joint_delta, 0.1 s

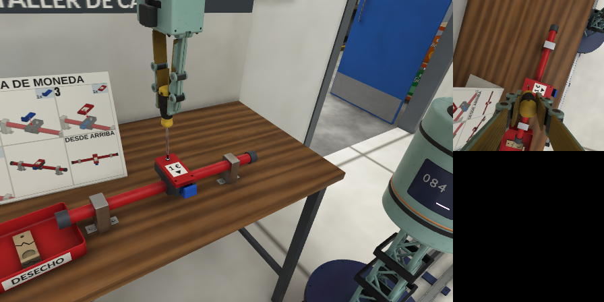R joints 36 40 101 0 39 -45, 665 -463 1104, 0 0 -100, -15 99 0, 32. Torso joints 286. Base. Camera 980 128 1420, -55 -63 -55, -80 59 12

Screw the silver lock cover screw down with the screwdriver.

R501503501500497720468
